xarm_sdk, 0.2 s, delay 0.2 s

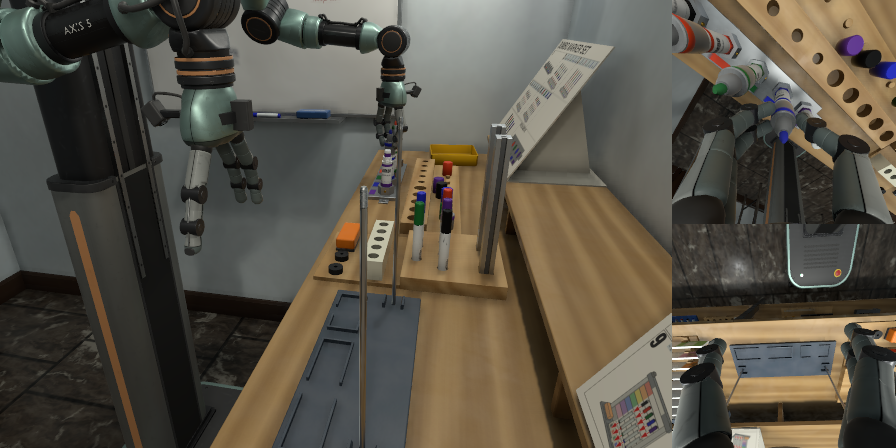R 243 -241 998, 0 0 -100, 0 100 0, 126, tips 0 -75 146, 12 74 147, -12 74 147. L 367 431 929, 0 0 -100, 62 -78 0, 22, tips 0 21 146, 12 -17 147, -12 -20 147. Base. Camera 487 -690 1201, -21 89 -41, 97 22 -2
right.set_servo_cartesian([242.7, -240.7, 997.7, -179.9, -0.1, 180.0])
right.set_gripper_position(850)
right.move_thumb(0.0, -74.9, 145.6)
right.move_index(11.5, 73.6, 146.7)
right.move_middle(-11.5, 73.6, 146.7)
left.set_servo_cartesian([366.9, 431.3, 929.0, 179.8, 0.2, 38.4])
left.set_gripper_position(152)
left.move_thumb(0.0, 21.1, 145.6)
left.move_index(11.5, -17.3, 147.1)
left.move_middle(-11.5, -19.6, 147.1)
base.move(0.0, 0.0, 0.0)

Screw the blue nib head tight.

right.set_servo_cartesian([242.7, -240.6, 997.7, -179.9, -0.1, 180.0])
left.set_servo_cartesian([365.7, 430.3, 928.2, 179.7, 0.3, -14.0])
left.set_gripper_position(34)
left.move_thumb(0.0, 11.5, 142.5)
left.move_index(11.5, -11.6, 144.9)
left.move_middle(-11.5, -12.3, 144.9)
base.move(0.0, 0.1, 0.0)
